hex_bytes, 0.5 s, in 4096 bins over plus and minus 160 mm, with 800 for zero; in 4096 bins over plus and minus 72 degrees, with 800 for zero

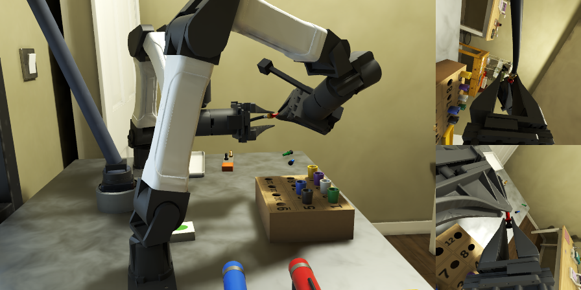R 136 147 881, -22 50 84, 41 -73 54, 13. L 113 162 903, 99 2 16, 0 -99 14, 27. Camera 340, -1 24 97, 100 3 0

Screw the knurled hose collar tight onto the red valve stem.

800800800800800800F7C7DD8A684CBF87794FDA3D
